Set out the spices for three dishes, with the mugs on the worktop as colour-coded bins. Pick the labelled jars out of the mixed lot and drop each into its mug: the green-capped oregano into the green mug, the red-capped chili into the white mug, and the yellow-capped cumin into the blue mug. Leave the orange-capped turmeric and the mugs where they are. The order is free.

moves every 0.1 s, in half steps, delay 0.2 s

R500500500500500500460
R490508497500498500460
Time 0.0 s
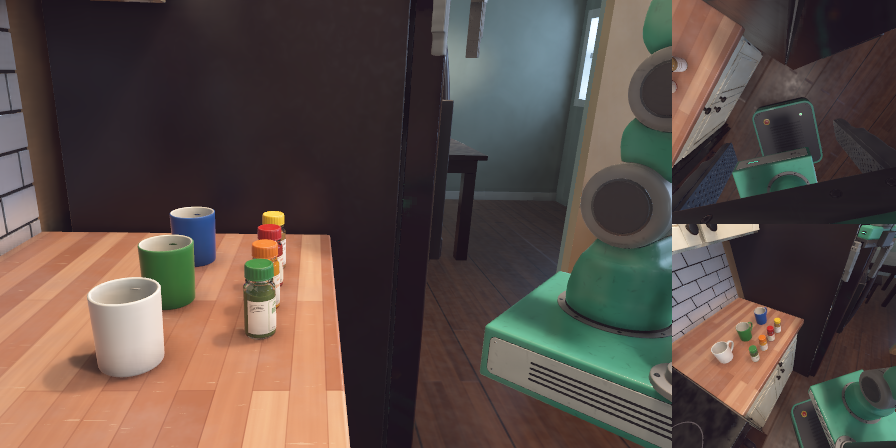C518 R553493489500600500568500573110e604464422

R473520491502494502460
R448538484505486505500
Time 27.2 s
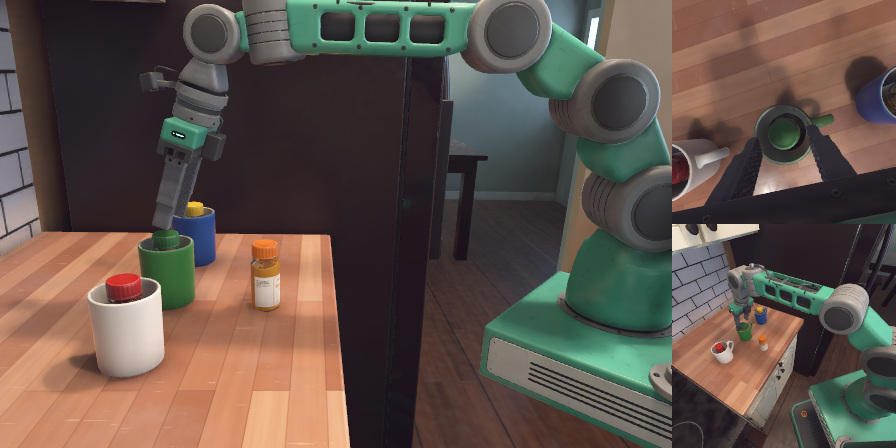C518 R438555429469595502505500600052e553487423

R590464495
R572472497
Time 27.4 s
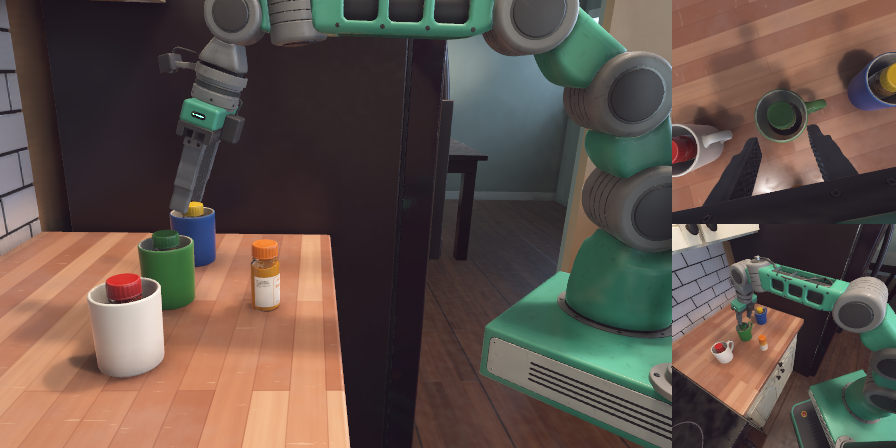C518 R447548428468595502505500600058e561480422

R550480498
R528492499
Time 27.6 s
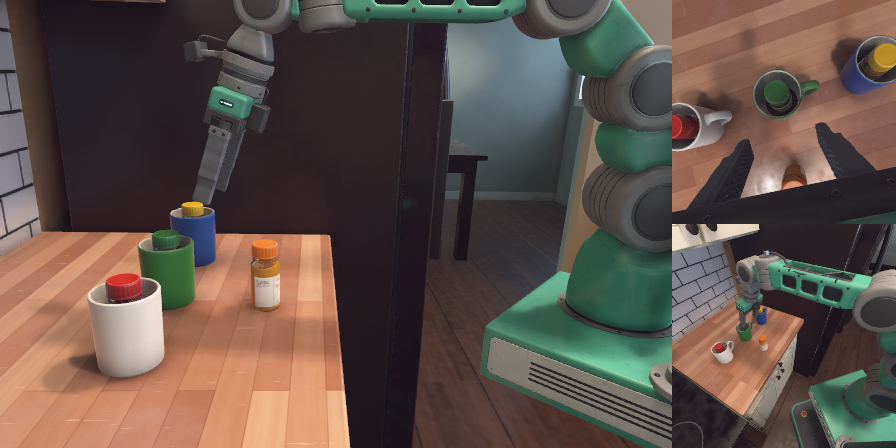C518 R454545428468595502505500600072e570475422

hold
R502500500
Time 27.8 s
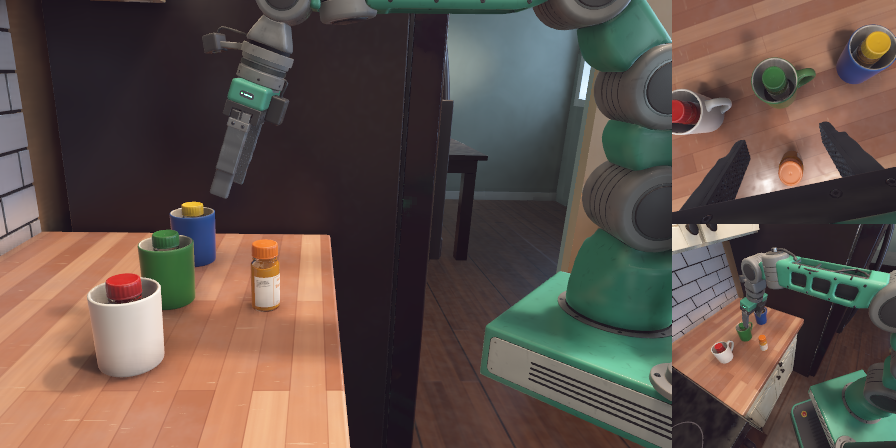C518 R461542427468595502505500600080e575473421

hold
hold
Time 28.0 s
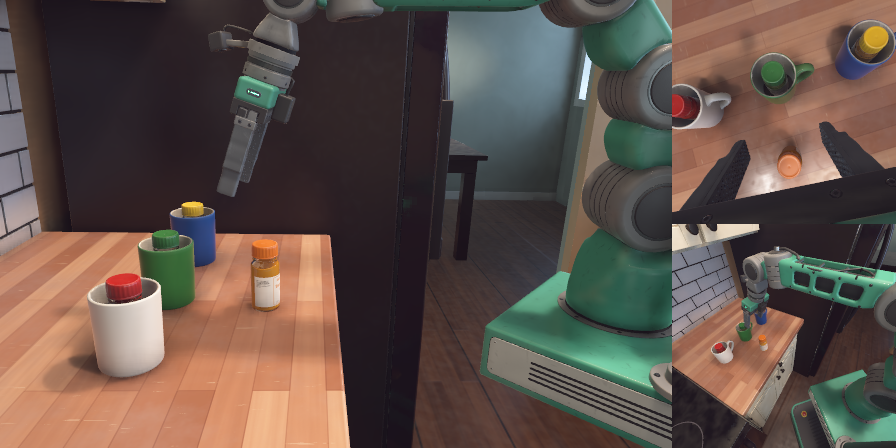C518 R463542427469595502505500600080e577472421

hold
hold
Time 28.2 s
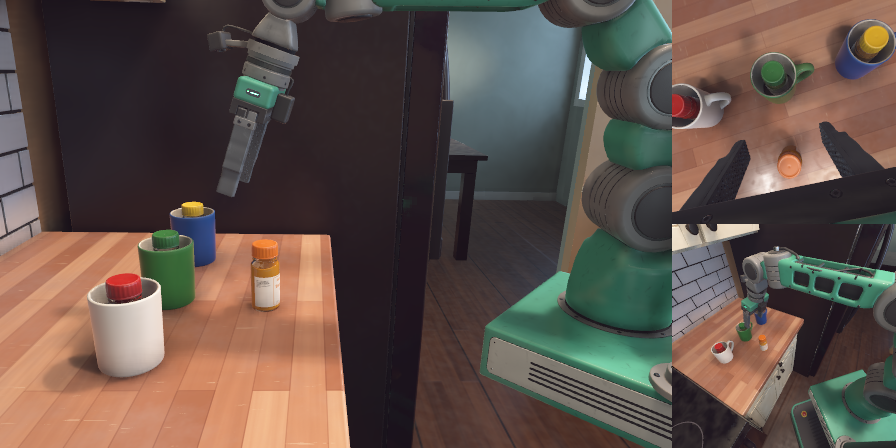C518 R462542427469595502505500600080e576472421

hold
hold
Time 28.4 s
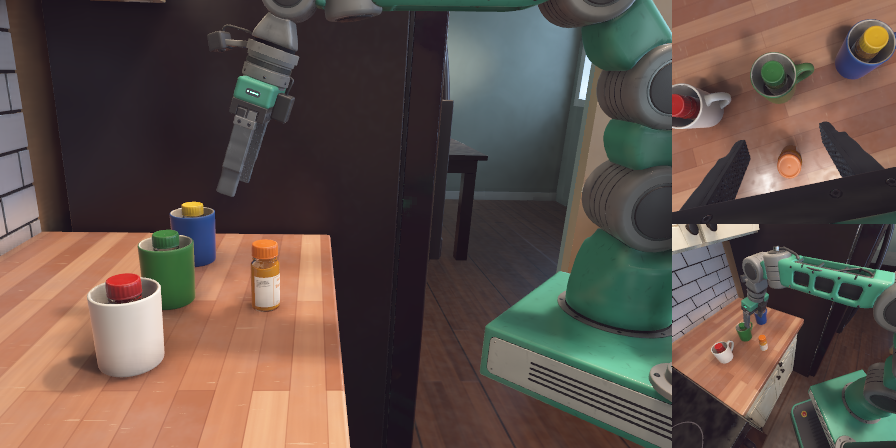C518 R462542427469595502505500600080e576473421

hold
hold
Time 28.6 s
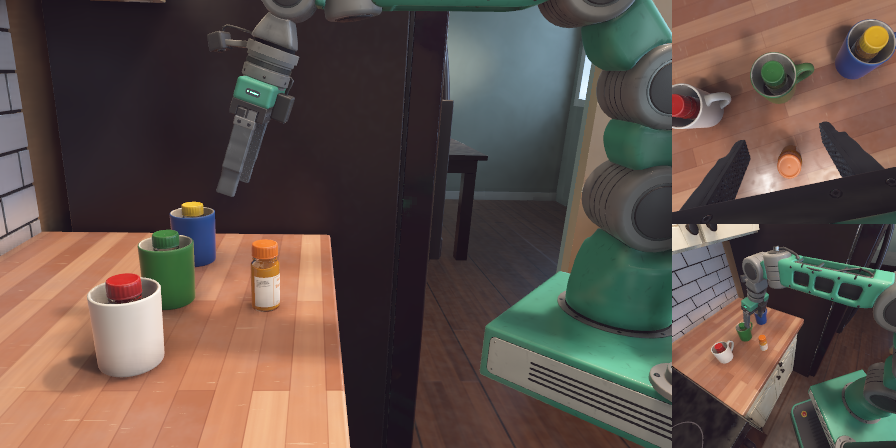C518 R462542427469595502505500600080e576473421

hold
hold
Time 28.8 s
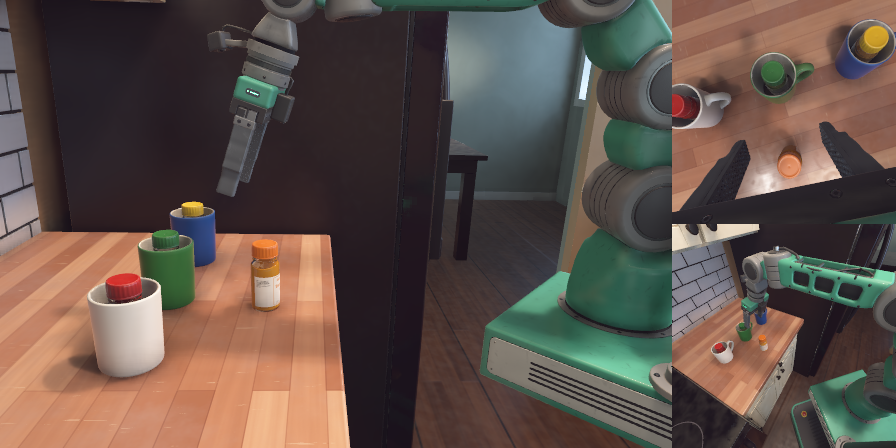C518 R462542427469595502505500600080e576473421

done
